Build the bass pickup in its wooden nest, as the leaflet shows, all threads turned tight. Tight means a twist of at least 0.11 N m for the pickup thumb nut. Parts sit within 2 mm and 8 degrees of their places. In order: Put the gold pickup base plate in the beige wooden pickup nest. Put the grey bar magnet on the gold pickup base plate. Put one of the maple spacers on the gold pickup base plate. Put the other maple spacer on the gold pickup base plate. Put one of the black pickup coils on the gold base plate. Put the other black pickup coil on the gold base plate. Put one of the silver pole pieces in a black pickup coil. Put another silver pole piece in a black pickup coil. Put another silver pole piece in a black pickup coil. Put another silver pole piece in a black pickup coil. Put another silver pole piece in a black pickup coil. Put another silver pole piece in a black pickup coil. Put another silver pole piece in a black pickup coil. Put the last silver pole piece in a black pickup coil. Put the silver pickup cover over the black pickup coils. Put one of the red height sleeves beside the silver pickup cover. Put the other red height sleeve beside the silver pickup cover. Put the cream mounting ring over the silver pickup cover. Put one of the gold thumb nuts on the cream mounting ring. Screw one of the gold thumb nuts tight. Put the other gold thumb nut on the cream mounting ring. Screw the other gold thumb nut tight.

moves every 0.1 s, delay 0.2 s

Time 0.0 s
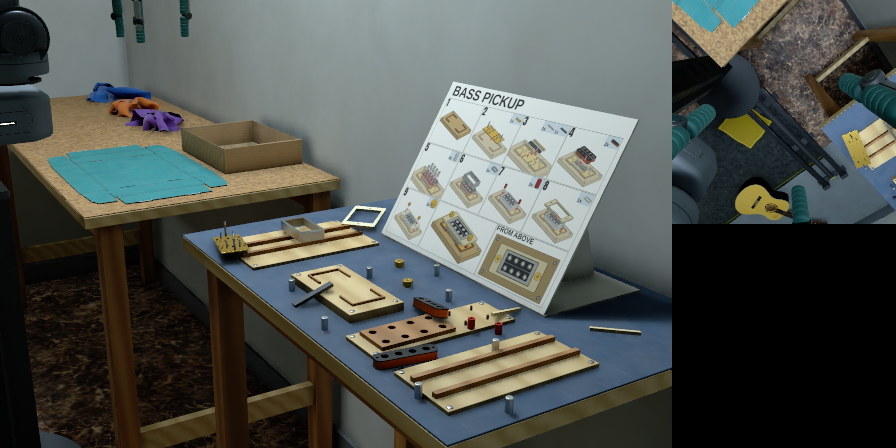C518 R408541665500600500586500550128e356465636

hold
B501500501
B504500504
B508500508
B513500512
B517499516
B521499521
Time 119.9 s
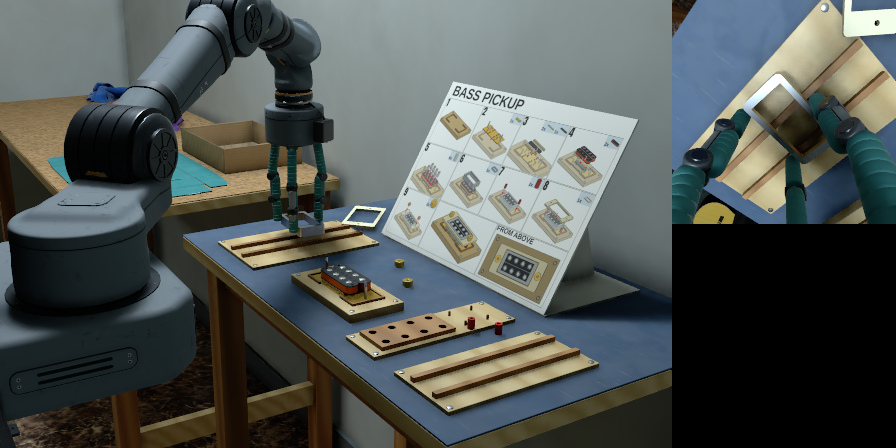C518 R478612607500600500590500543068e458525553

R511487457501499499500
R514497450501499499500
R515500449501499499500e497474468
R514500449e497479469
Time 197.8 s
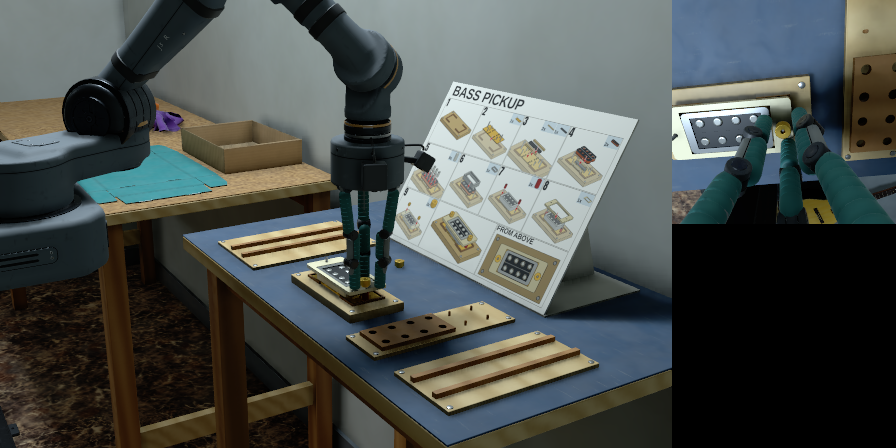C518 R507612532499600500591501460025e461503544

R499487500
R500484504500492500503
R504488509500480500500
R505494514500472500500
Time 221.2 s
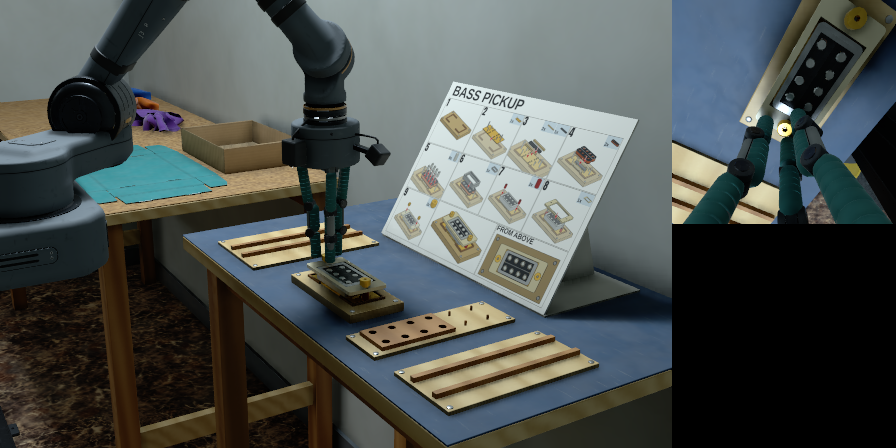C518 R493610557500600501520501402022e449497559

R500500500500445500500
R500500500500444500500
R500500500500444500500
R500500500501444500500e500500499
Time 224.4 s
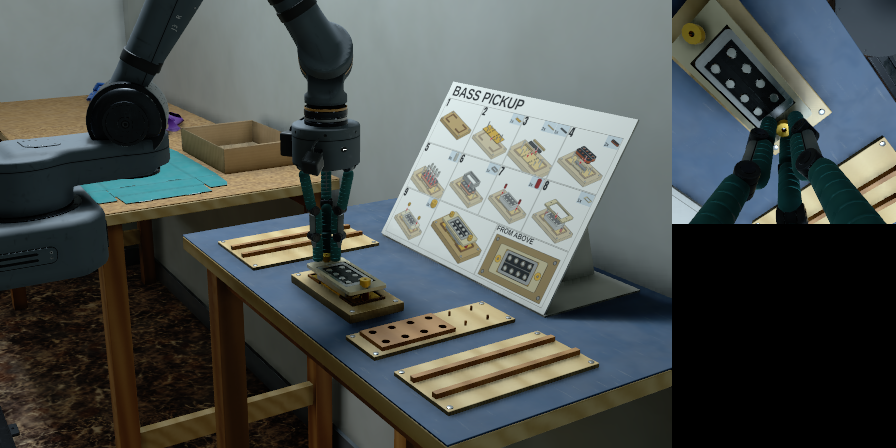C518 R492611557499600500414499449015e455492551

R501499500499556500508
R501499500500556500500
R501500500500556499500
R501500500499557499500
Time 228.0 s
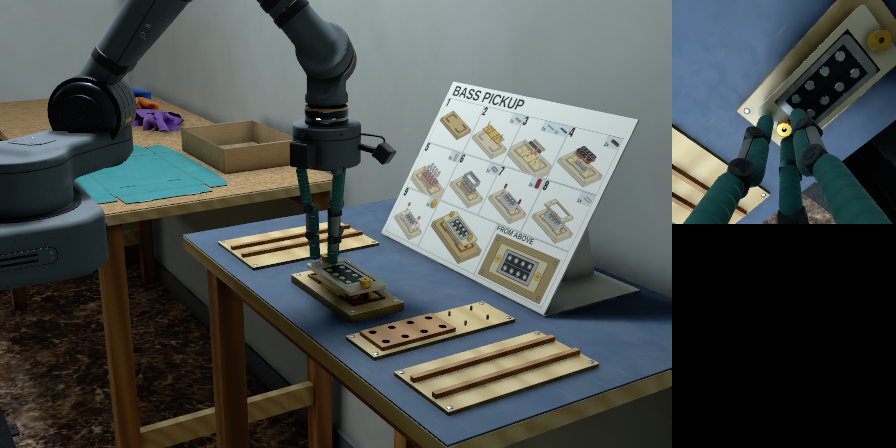C518 R493611557499600500552500415022e450498559

R499500500500443500500
R500500500501443500500e500499499
R500500500501443501500
R500500500501443501500
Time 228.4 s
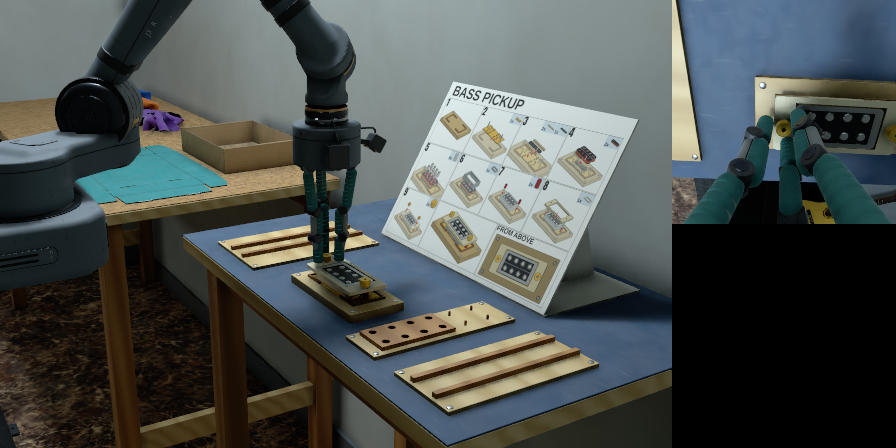C518 R492611557499600500599501484022e451496558

R500500500501443500500
R500500500501443500500
R500500500500444500500
R500500500500443500500
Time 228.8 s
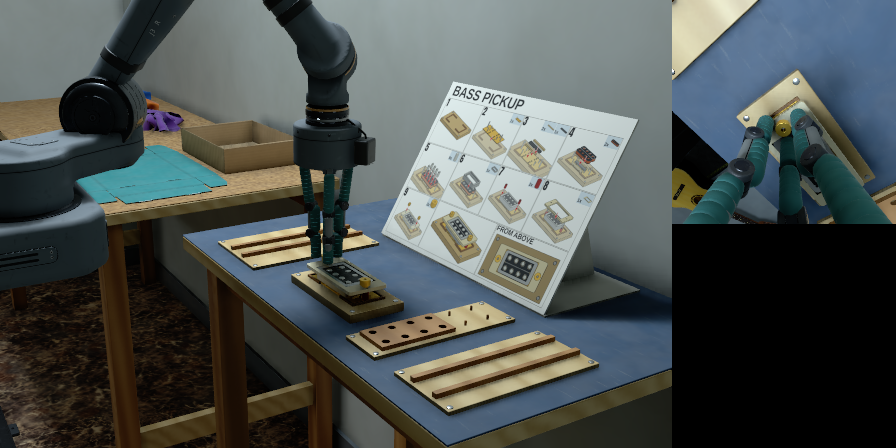C518 R493611557499600500576501565022e451496557

R500500500501443500500
R500500499501443500500
R500500499500443501500
R500500500500443501500
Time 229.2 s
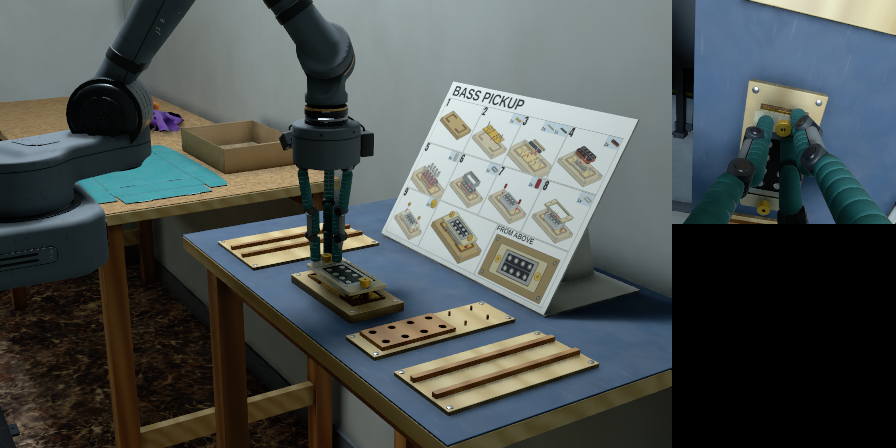C518 R493611557499600500500500600022e452494556

R500500501501443500500
R500500500501444500500
R500500500501444501500
R500500500501443500500
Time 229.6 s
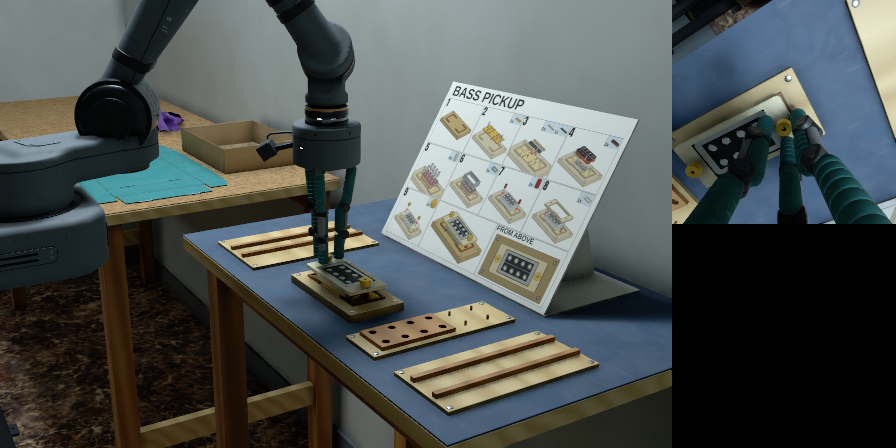C518 R493611557499600500424500565022e454493555

R500500500500443500500
R500500500500443500500
R500500500501443501500e502500497
R500500500501443501500
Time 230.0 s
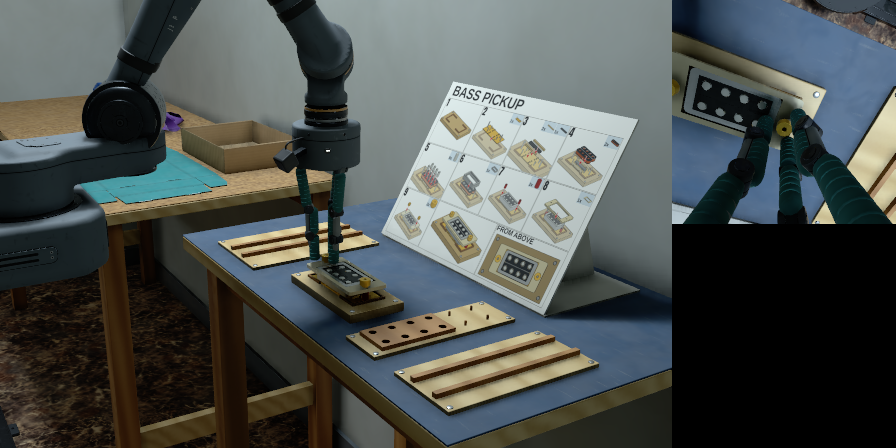C518 R493611557499600500401499485022e455492552

R500500500500447500492
R500500500500467500500
R500500500500489500500
hold
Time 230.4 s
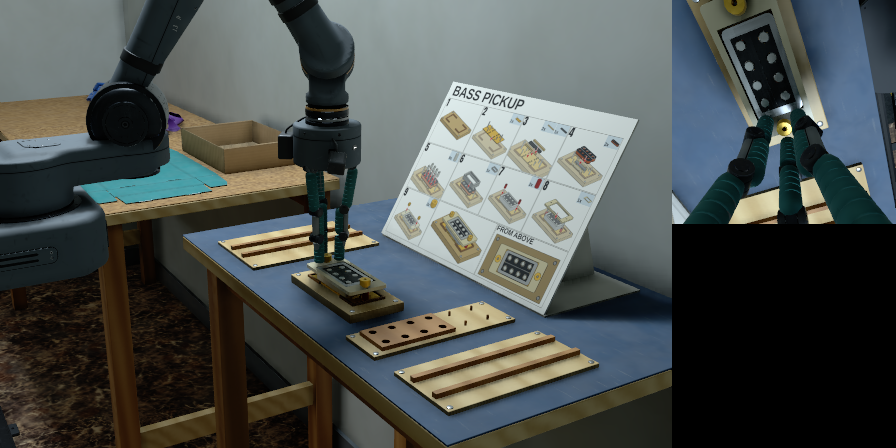C518 R493611557499600500446499416020e456492551

R500500500500500500497
hold
hold
R500500500500525500496
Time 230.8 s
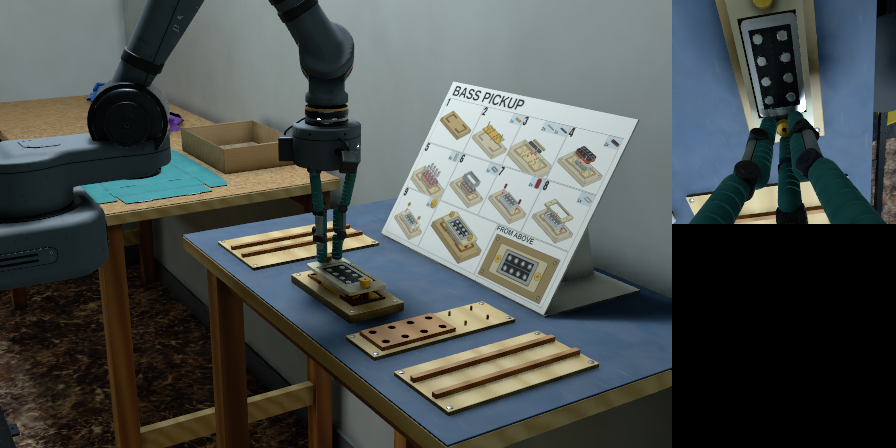C518 R492611557499600500455499411015e456492551

R500500500500549499508
R500500500500556499500
R500500500500556500500
R500500500499557500500
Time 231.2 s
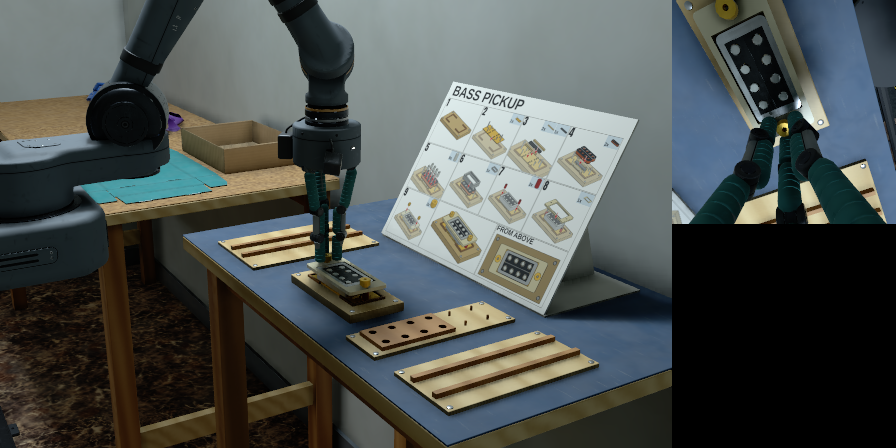C518 R492611557499600500426499433014e455492551

R500500500500492500500
hold
hold
hold
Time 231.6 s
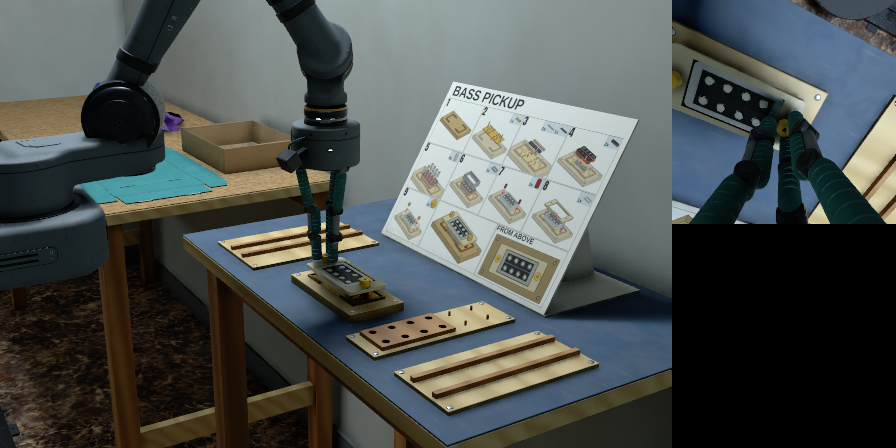C518 R492611557500600499403499474015e455492553

hold
R500500500500523500500
R500500500500546500500
R500500500500554500500
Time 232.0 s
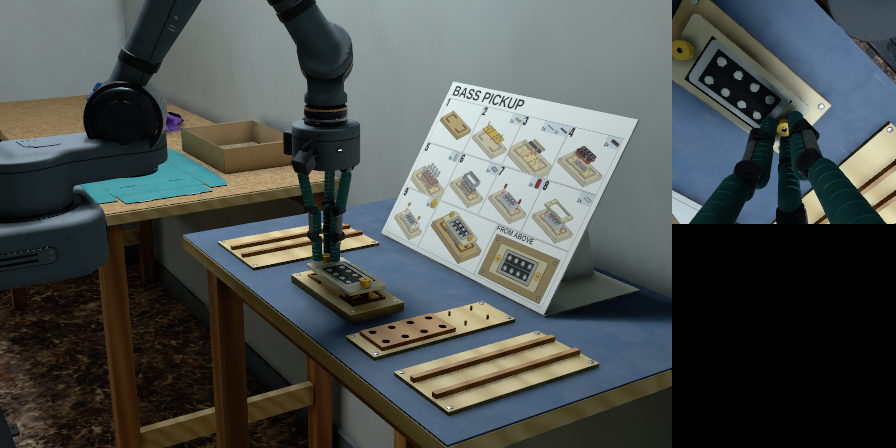C518 R492611557499600500407500463015e455492552

R500500500500551500500
R500500500500539500500
R500500500500525500500
R501500500500519500500
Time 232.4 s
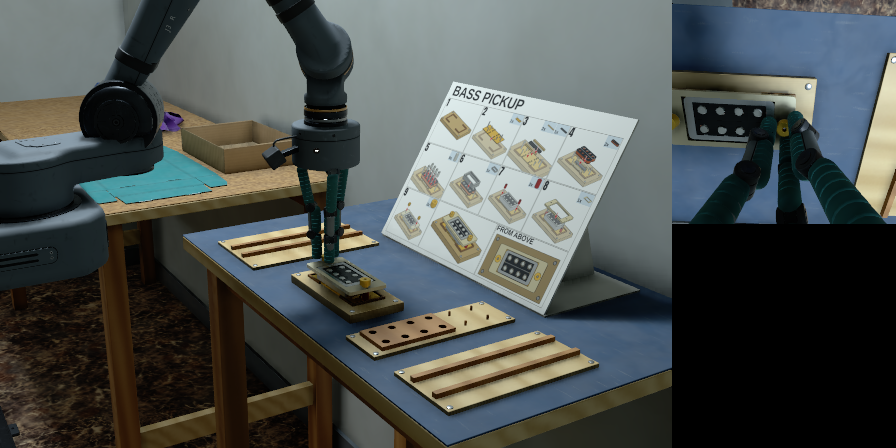C518 R492611557499600500404499526015e454493553

R501500500500518500500
R501500500500518500500
R501500500500520500500
R501500500500533500500
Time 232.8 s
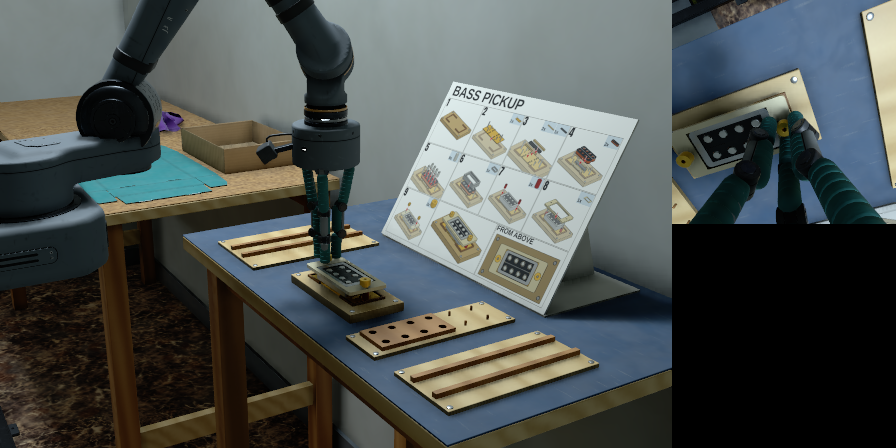C518 R492611557499600500421499562015e454493554

R501500500499546500500
R501500500499552500500
R501500500500552499500
R501500500500539499500
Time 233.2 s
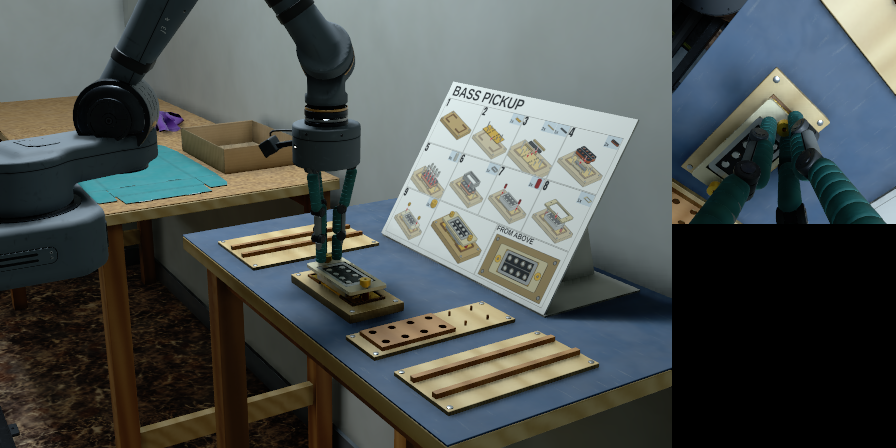C518 R492611557499600500463499593015e453494555

R501500500500525499500
R501500499500519500500
R501500499500518500500
R501500499500518500500
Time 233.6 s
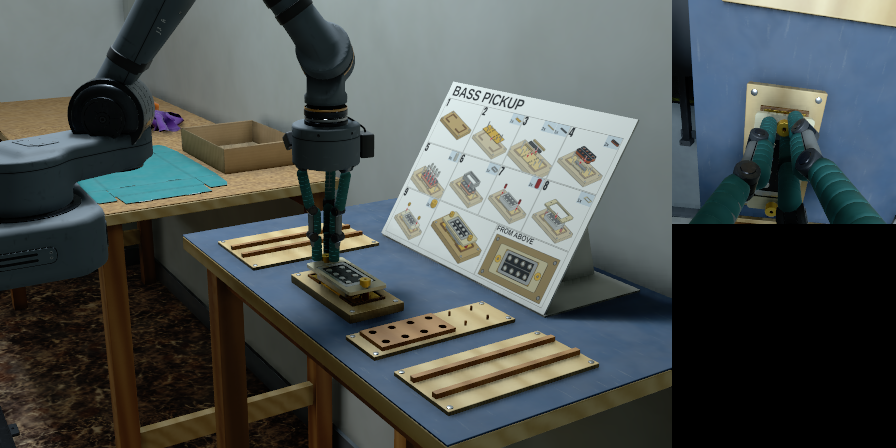C518 R492611557499600500522500598015e452494556

R501500499500520500500
R501500499499533500500
R501500499499547499500
R501500499499553499500
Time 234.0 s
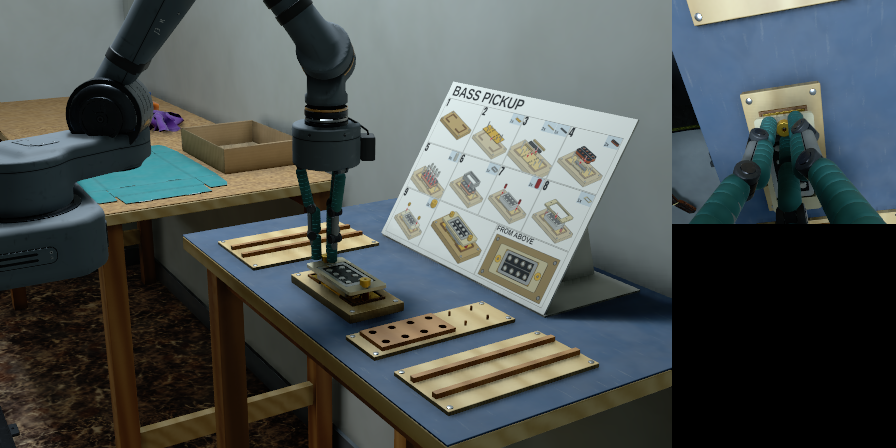C518 R492611557499600501549500587015e452495556

R501500499500551500500
R501500499500539500500
R500500499499525500500
R500500499499519499500
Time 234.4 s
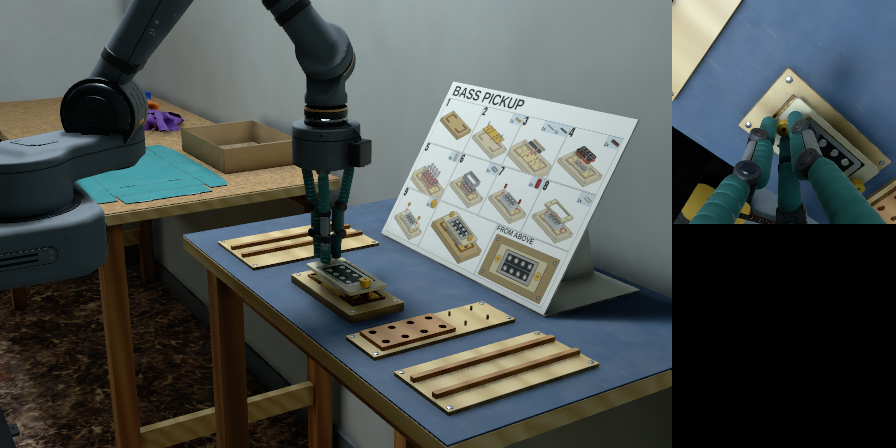C518 R492611557499600501595501531015e451496557

R500500499500518499500
R500500499500518500500
R501500499500520501500
R501500500499533500500
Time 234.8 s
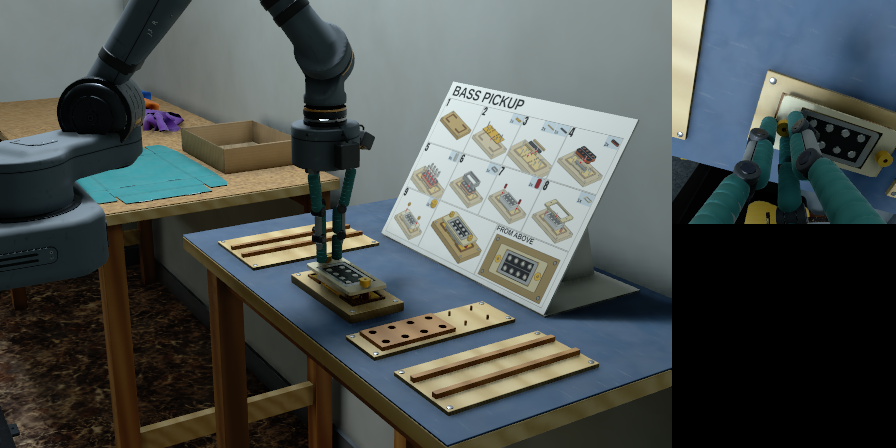C518 R492611557500600500600500501015e451496558

R501500500499547500500
R500500499500553500500
R500500499500554500500
R500500499499554500500
